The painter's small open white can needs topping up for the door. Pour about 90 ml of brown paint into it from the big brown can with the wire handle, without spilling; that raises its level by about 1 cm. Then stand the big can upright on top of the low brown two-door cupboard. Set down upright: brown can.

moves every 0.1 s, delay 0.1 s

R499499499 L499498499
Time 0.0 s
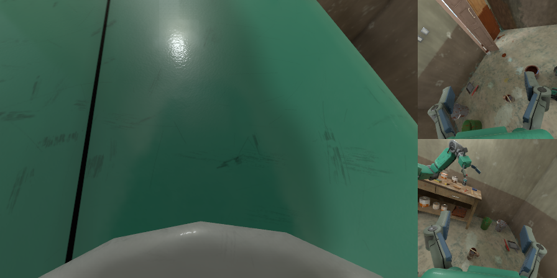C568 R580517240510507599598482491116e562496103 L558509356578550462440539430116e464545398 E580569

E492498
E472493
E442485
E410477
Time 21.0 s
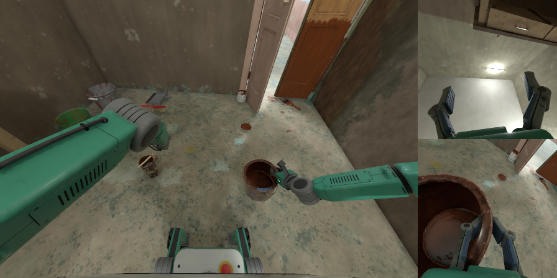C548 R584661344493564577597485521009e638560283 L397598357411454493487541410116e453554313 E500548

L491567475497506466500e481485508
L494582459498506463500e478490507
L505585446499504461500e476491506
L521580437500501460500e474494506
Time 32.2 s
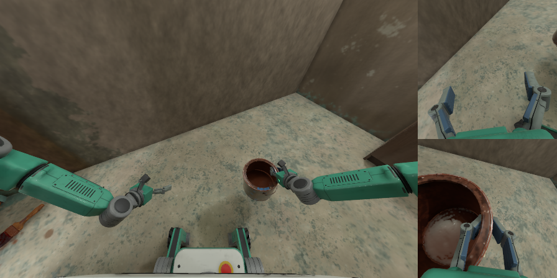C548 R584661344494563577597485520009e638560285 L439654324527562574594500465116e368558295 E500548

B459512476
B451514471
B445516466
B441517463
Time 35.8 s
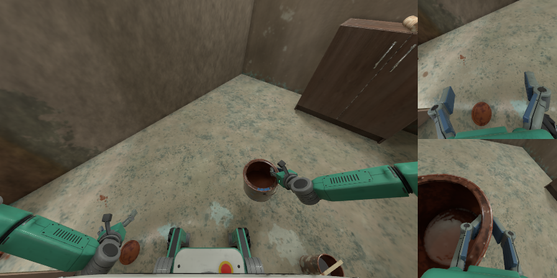C548 R585661344493564577597485521009e638560284 L397675288462567564586499552116e360579273 E500548

L478512461499481500500
L479512459500482500500e497513477
L481512457500482499500e493514466
L482512455499481499500e491513458
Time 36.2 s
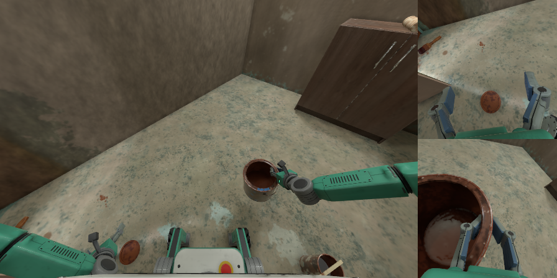C548 R585661344493564577597485521009e638561284 L388681271446567551568499573116e359586264 E500548

L483511454499481499500e492511457
L483510453500482499500e494509457
L484511452500482500500e495507458
L484511452500482499500e497505459
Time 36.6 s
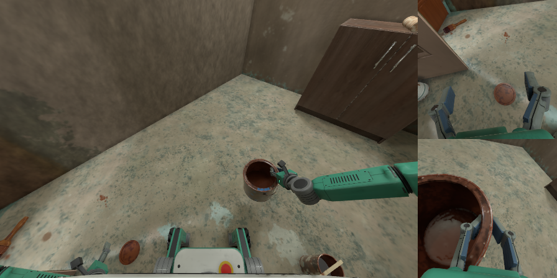C548 R585661344493564577597485521009e638560284 L381686251435568533545499590116e356590246 E500548

L484511453500482499500e498502459
L485511453499482499500e499500452
L486511454499483499500e501499447
L486510456500484499500e504497448
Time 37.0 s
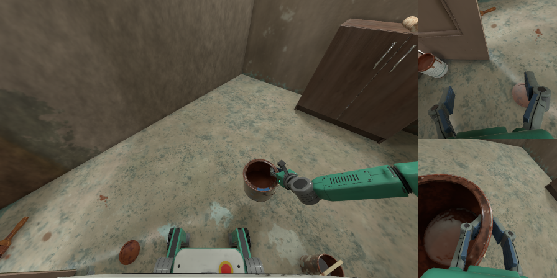C548 R585661344493564577597485521009e638560284 L374691230429569513518500598116e355592226 E500548

L489507466500487499500e505496459
L492504476500491500500e504497473
L496502488e502499487
L499500496500499500500e501499496
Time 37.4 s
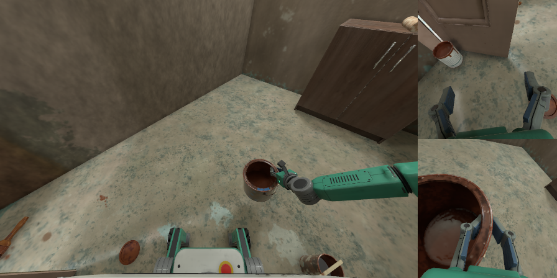C548 R585661345493564577597485521009e638560284 L369694217428569501501500600116e356590209 E500548

hold
hold
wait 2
L500500500
L501500501
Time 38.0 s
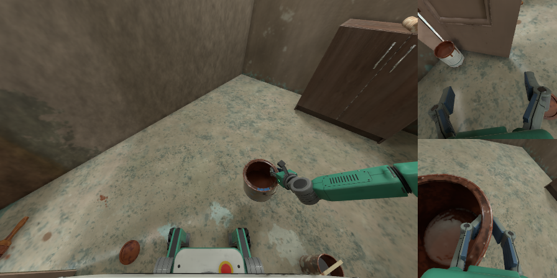C548 R585661345493564577597485521009e638561284 L370694217428569500501500600116e357591208 E500548

hold
L500500500
hold
hold
B496501500
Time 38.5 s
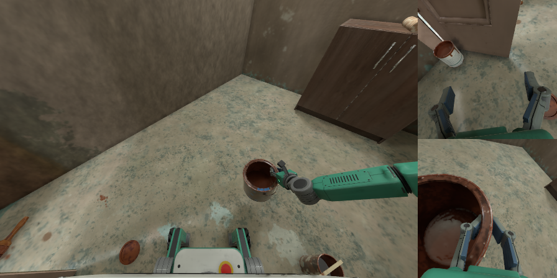C548 R585661345493564577597485521009e638561284 L370695217428569500501500600116e357591208 E500548

B486503499
B473506498
B460509497
B450512496
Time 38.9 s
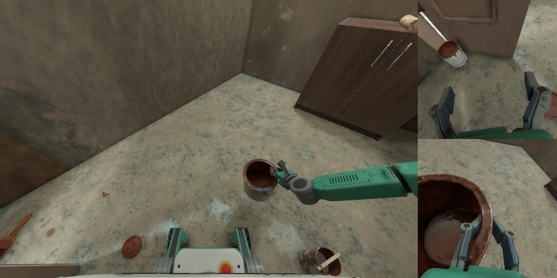C548 R584661345494563577597485521009e638561286 L369694217428569500501500600116e357591210 E500548

B444513495
B443513495
B446512496
B452511496
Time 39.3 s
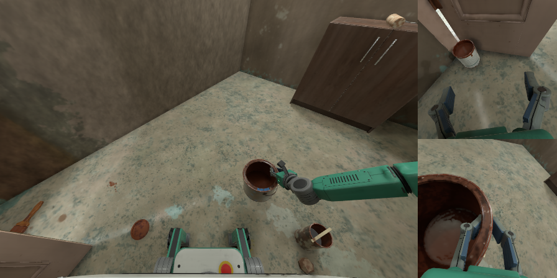C548 R584661345493564577597485521009e639561287 L370695217428569501501500600116e358591211 E500548

B463509497
B476506498
B490502499
hold
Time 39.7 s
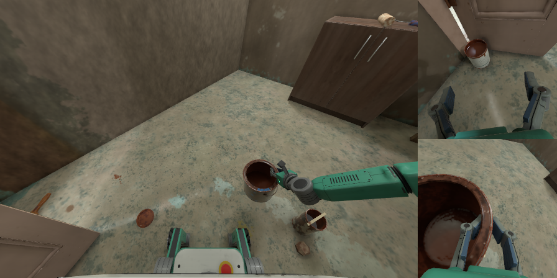C548 R585661345493564577597485521009e639561285 L370695218428569501501500600116e358591209 E500548

hold
hold
hold
hold
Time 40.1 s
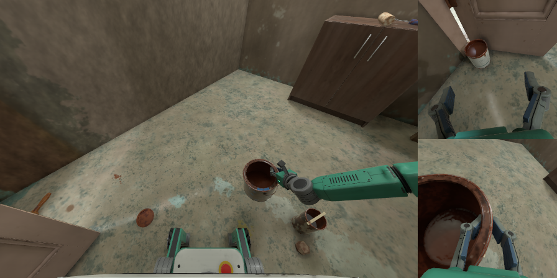C548 R585661345493563577597485521009e638561284 L370695217428569501501500600116e357591208 E500548

hold
L491503497500501499500
L481506493500502498500e494492497
L470510489500503496500e493487492
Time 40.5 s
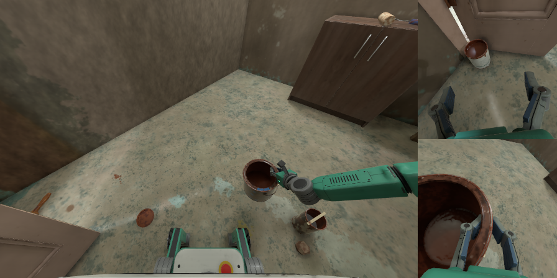C548 R584661345493564577597485521009e638561284 L367696217428570501502500600116e356590208 E500548

L462514486500504495500e492484489
L456515484500504495500e494485488
L456516484500504495500e496487487
L456517486500504495500e499492487
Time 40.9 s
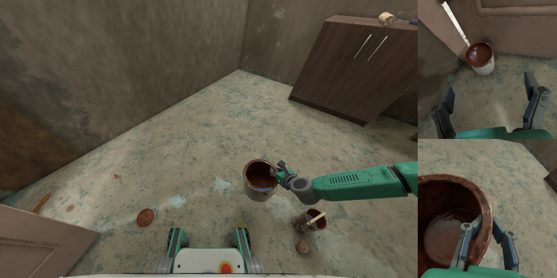C548 R585661345493564577597485521009e638561284 L350702211433574505507501600116e354585204 E500548

L459519488500504495500e503498488
L464520490500503496500e507504491
L470520494500502497500e510510494
L478519498e511514498
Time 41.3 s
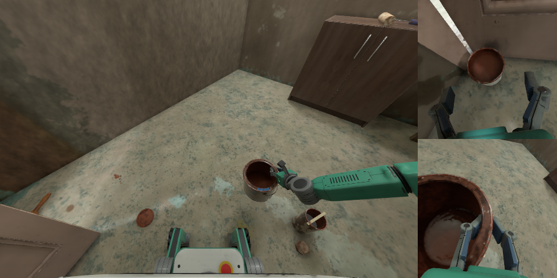C548 R585661345493564577597485521009e638561284 L333711206438578507512500599116e355584199 E500548

L485516500e510514501
L493509501e506509501
hold
hold
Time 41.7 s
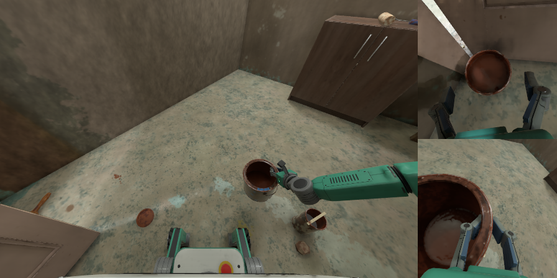C548 R585661345493564577597485521009e638561284 L328717206439579508513500599116e360589198 E500548

hold
L495506500
L490512501
L488516503e516518502
L486517503501501500500e520520501
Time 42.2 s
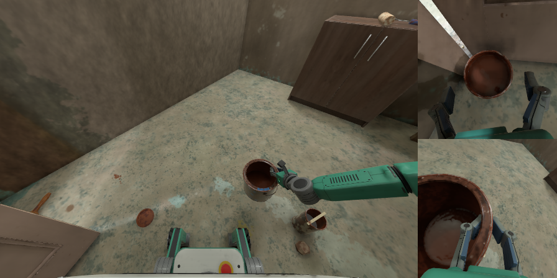C548 R585661345493564577597485521009e638561284 L326719206439579508513500599116e362592199 E500548

L489514501e518518501
L493509501500500500500e513513502
L494506500e511510502
L495506500e510510502
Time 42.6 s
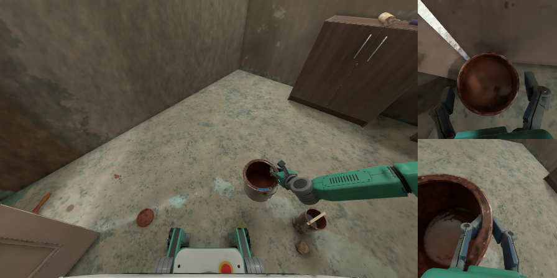C548 R585661345493564577597485521009e638561284 L321726207439579509514500599116e369600199 E500548

hold
hold
hold
L500500500500500500460
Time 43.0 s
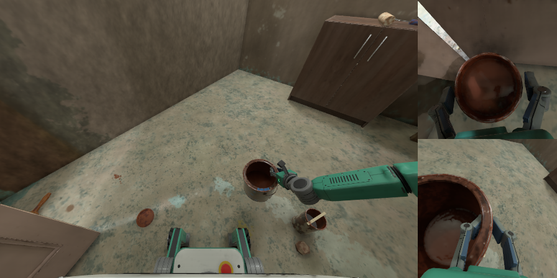C548 R585661345493564577597485521009e638561284 L320727207439579509514500599116e371602200 E500548

L500500500500500500460
L500499500500500500460
L500499500500500500460
L500499500500500500490
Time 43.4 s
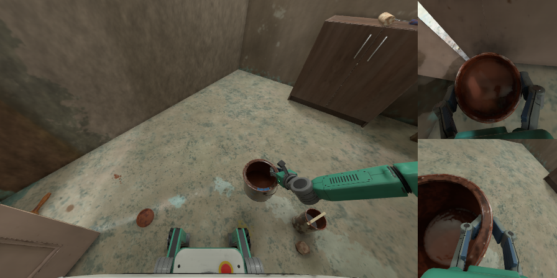C548 R585661345493564577597485521009e638561284 L320728207439579508514500599105e372602200 E500548

L500499500500500500490
L500499500500500500490
L500497500
L500495500
L499493500
L499492500e491492500
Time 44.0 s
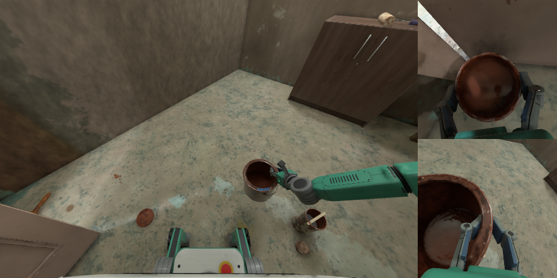C548 R585661345493564577597485521009e638561284 L320727207439579508513500599104e371602200 E500548

L499494500e493494501
L499496500501500500490
hold
R500495498
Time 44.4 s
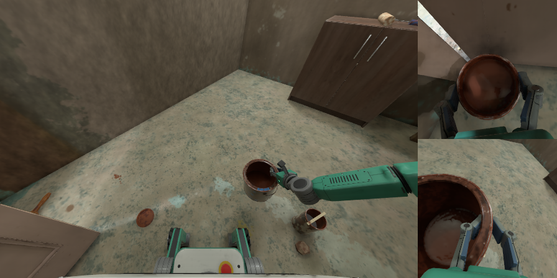C548 R585661345494564577597485521009e638561284 L320726207439579508513500599102e369600200 E500548

L500498500
hold
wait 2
L500497500
L500495500
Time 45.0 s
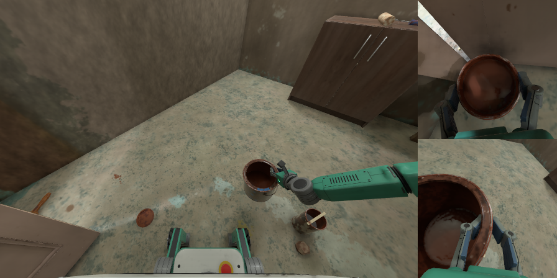C548 R585661345493564577597485521009e638561284 L320726207439579508513500599102e369600200 E500548

L500494500
L500494500
hold
L500496500501501500490
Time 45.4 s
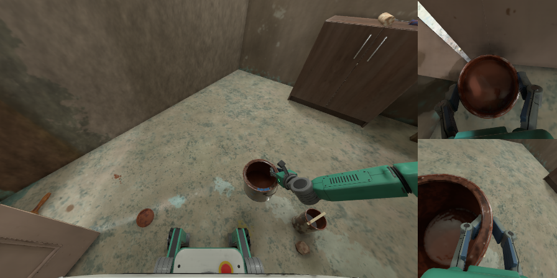C548 R585661345493564577597485521009e638561284 L320725207439579508513500599100e368599199 E500548

hold
L501498500500500500500
hold
hold
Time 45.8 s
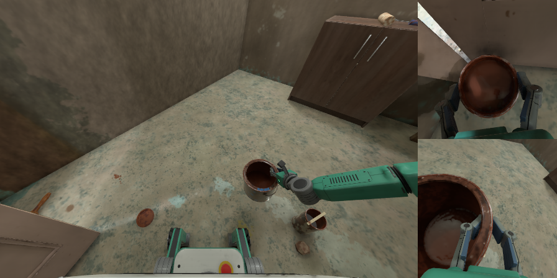C548 R585661345493564577597485521009e638561284 L320724207439579509514500599100e367598199 E500548

hold
L500497499500500500516
hold
hold
L501499500
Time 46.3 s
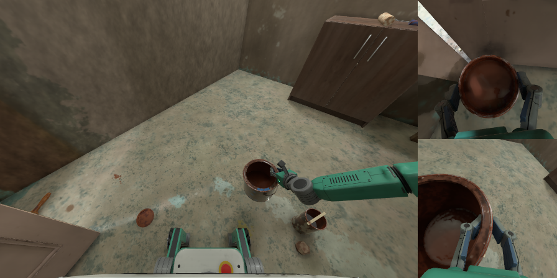C548 R585661345494564577597485521009e638561284 L319724207439579508514500599105e367598199 E500548

hold
L500504500500499498500
L500507500500498497500
L500509500500497496500
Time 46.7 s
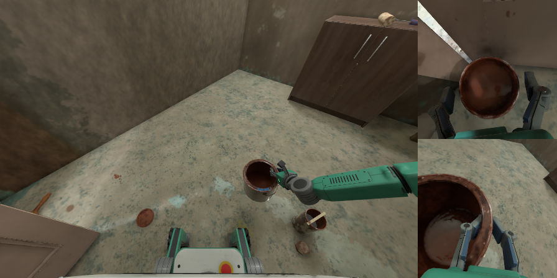C548 R585661345493564577597485521009e638561284 L319724207439579508513500599116e367598199 E500548

L500509500500497496500
L499505500
hold
hold
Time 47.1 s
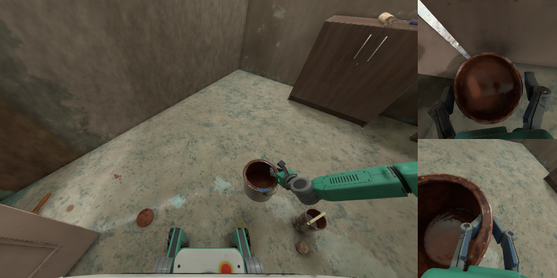C548 R585661345493564577597485521009e638561284 L319728207443582506510500600116e369601202 E500548

L500500500500500500460
L500500500500500500460
L500499500500500500460
L500499500500500500460
L500499500500500500490
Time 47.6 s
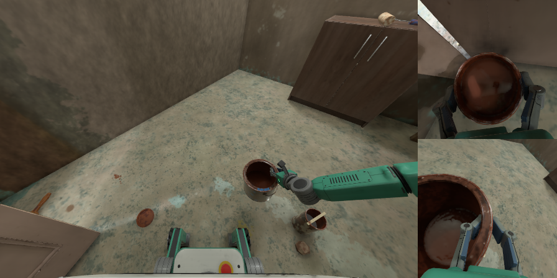C548 R585661345493564577597485521009e638561284 L319728207443582506510500600106e369601202 E500548

L500499500500500500490
L500499500500500500490
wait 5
L502499504500501500500
L504499508
L506499511500501500500
L506499510500501500500
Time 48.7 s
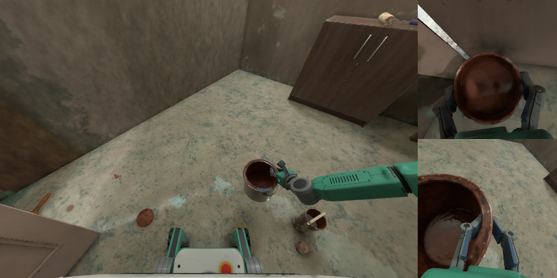C548 R585661345493564577597485521009e638561284 L320728209443582506510500599106e369601202 E500548

L505498510500502500500
L506498510
L506498510500502500500
L506498509500502500500
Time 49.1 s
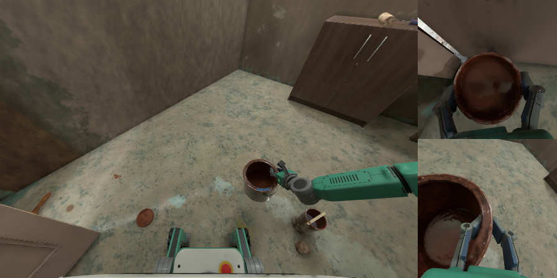C548 R585661345493564577597485521009e638561284 L323728213443582507512500599105e368600203 E500548

L506498509500503500500
L506498510501503500500
L506498510501504500500
L506497509500504501500
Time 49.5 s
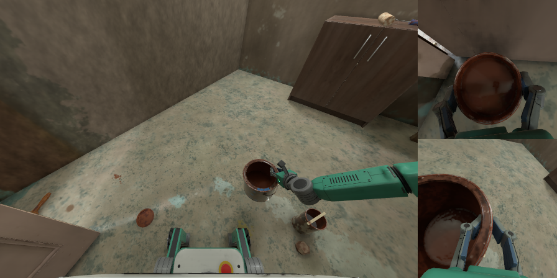C548 R585661345493564577597485521009e638561284 L325728217444582510517500599105e367600203 E500548

L507497509500505501500
L507498508500505500500
L507498508500505500500
L507498508500506500500
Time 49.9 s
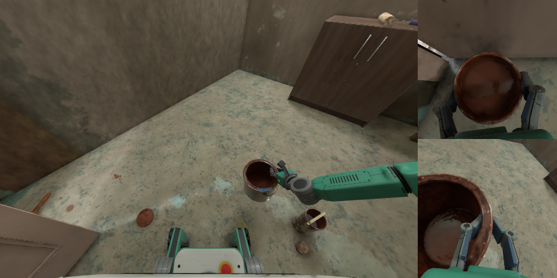C548 R585661345493564577597485521009e638561284 L328728221444582514524500597105e367600204 E500548

L506497507500505500500
L505497505500504500500
hold
L502498501
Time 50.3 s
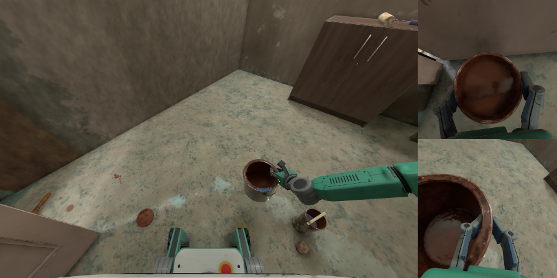C548 R585661345493564577597485521009e638561284 L330728224446582518530500595105e366599204 E500548

hold
hold
L502498501500501500500
L504498503500503500500
L506498505500505500500
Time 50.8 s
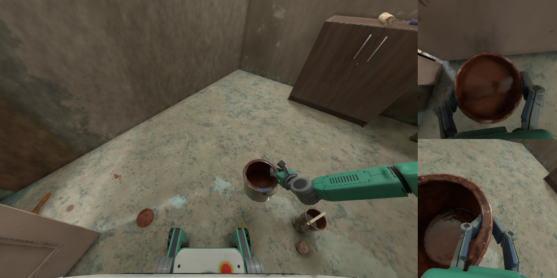C548 R585661345493564577597485521009e638561284 L330728224446582518532500595105e366599204 E500548

L507498506500506500500
L508498506500507501500
L509498507500508501500
L511498508500510500500
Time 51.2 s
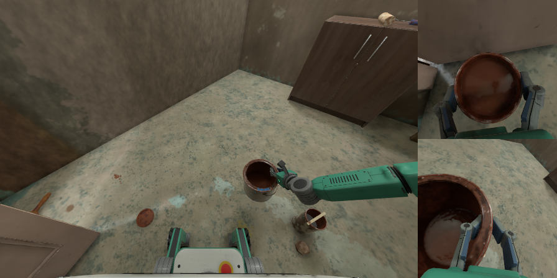C548 R585661345493564577597485521009e638561284 L334727227447582523541500591105e366599204 E500548

L512498509500511500500
L514498510500512500500
L515498510500514500500
L517498510500515500500e500499498
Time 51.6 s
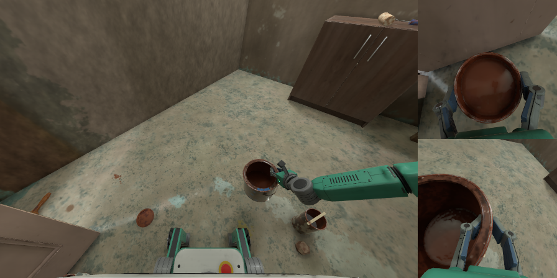C548 R585661345493564577597485521009e638561284 L339727231452582532556500583105e366599204 E500548

L519497510499515500500e499499498
L520497510500515500500
L520497509500515501500
L521497509500515501500
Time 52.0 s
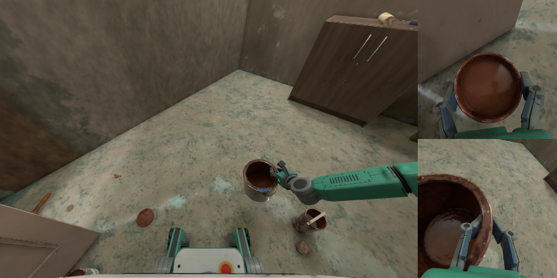C548 R585661345493564577597485521009e638561284 L347727235461582542573500568104e366599204 E500548

L522498508500514500500
L521498507500513500500
L522498506500512500500
L523498505500511500500
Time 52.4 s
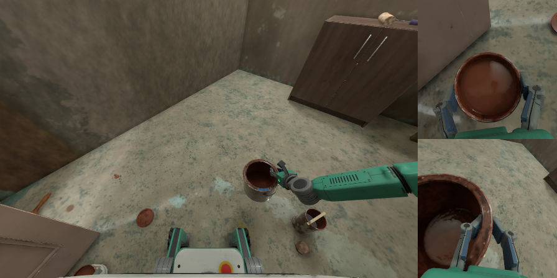C548 R585661345493564577597485521009e638561284 L356727239470582549586501551104e365599205 E500548

L522498505500510500500e502502498
L523498504500509499500
L523498503500509499500
L523498503501508500500
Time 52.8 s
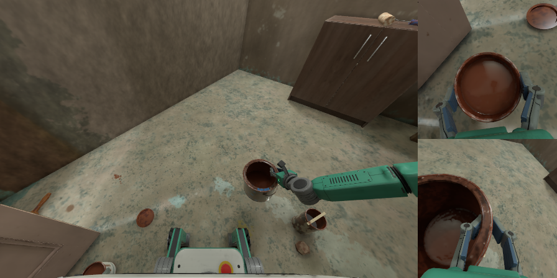C548 R585661345493564577597485521009e638561284 L366727241478582552593500538104e366599205 E500548

L523498503501507500500
L523499503500507500500
L523499502500507500500
L523499501500506500500e505504497
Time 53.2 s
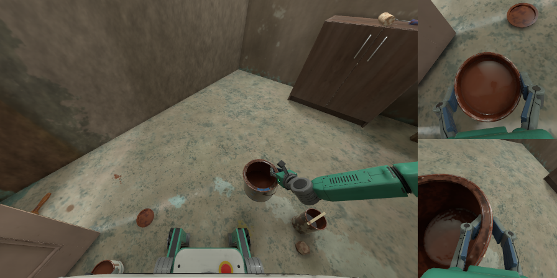C548 R585661344493564577597485521009e638561284 L376727243484582555596501527104e366600206 E500548

L524499501500505500500e505504496
L525499500500505499500e505504497
L524499500500505499500
L523498500500504500500
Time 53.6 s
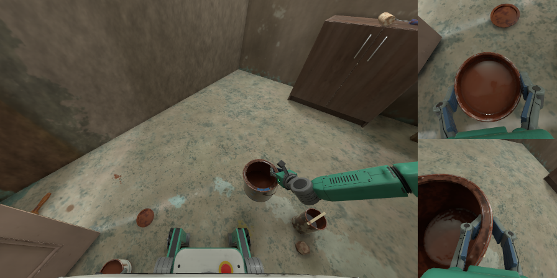C548 R585661344493564577597485521009e638561284 L386727243489582556598500519104e368601205 E500548

L523498500500503500500
L523498500501503500500
L523498500501503500500
L522498500500503500500
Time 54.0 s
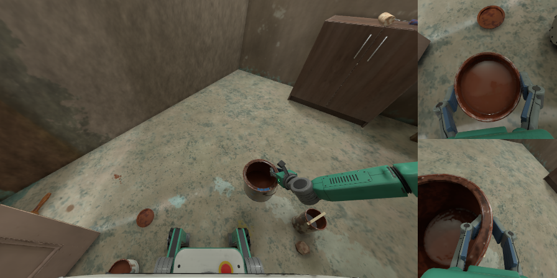C548 R585661344493564577597485521009e638561284 L396727243491582557599500514104e370603204 E500548

L520498499500502500500e507505496
L516498499500502500500e507504495
L512498499500502500500e504503498
L507498500e502502500
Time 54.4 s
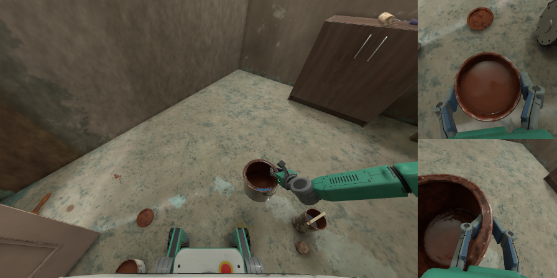C548 R585661345493564577597485521009e638561284 L403727243493582557599501511104e373605203 E500548

hold
hold
hold
L500500499
L500501499500500500512
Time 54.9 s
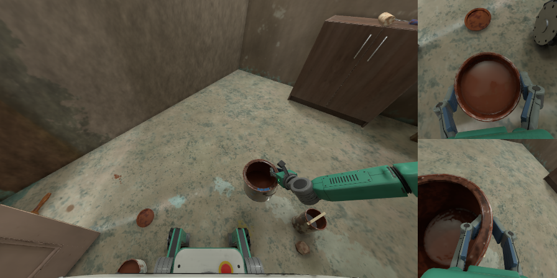C548 R585661345493564577597485521009e638561284 L404727243494582557599500511104e374606203 E500548

L500501499
hold
hold
L500500500
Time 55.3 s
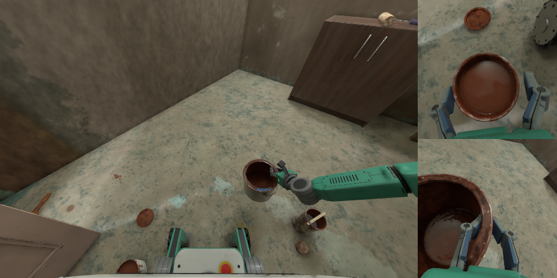C548 R585661345493564577597485521009e638561284 L405727243494582557599500510116e374606203 E500548

hold
L499498499
L500492495
L501485491
L502478491501501500500
